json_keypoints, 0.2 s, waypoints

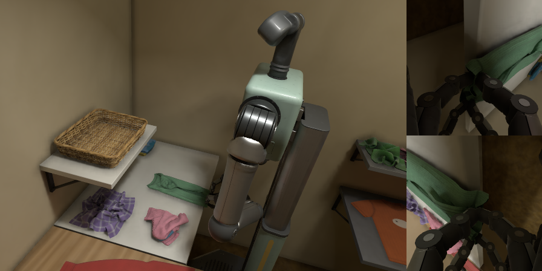R 204 -114 818, 58 42 -69, -74 -7 -67, 0, tips 0 -3 145, 23 89 140, 0 7 148, -23 87 141. L 200 -32 819, 66 -32 -68, 73 5 68, 0, tips 0 9 146, 23 -85 142, 0 -7 148, -23 -83 142. Base. Camera 49 944 1833, 20 -82 -53, -94 -31 13
{"right": {"points": [133.4, -165.0, 900.7, 210.9, -113.6, 824.2, 196.1, -114.9, 810.9], "thumb": [0.0, -3.2, 144.9], "index": [23.0, 89.3, 139.7], "middle": [0.0, 7.0, 147.8], "ring": [-23.0, 87.4, 141.1]}, "left": {"points": [121.3, 6.9, 899.9, 207.7, -31.5, 825.5, 193.2, -32.5, 811.8], "thumb": [0.0, 9.1, 146.1], "index": [23.0, -85.2, 142.4], "middle": [0.0, -7.5, 147.9], "ring": [-23.0, -83.0, 142.4]}, "base": [0.0, 0.0, 0.000]}

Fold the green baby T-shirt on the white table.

{"right": {"points": [139.3, -164.3, 914.6, 213.3, -113.5, 834.3, 197.6, -114.9, 821.5], "thumb": [0.0, 25.0, 126.0], "index": [23.0, 85.4, 141.9], "middle": [0.0, -36.0, 115.0], "ring": [-23.0, 89.3, 139.5]}, "left": {"points": [127.1, 7.6, 913.6, 210.0, -31.4, 835.5, 194.8, -32.5, 822.5], "thumb": [0.0, -22.4, 126.3], "index": [23.0, -88.7, 139.9], "middle": [0.0, 36.3, 114.2], "ring": [-23.0, -78.9, 144.7]}, "base": [0.0, -0.1, 0.000]}
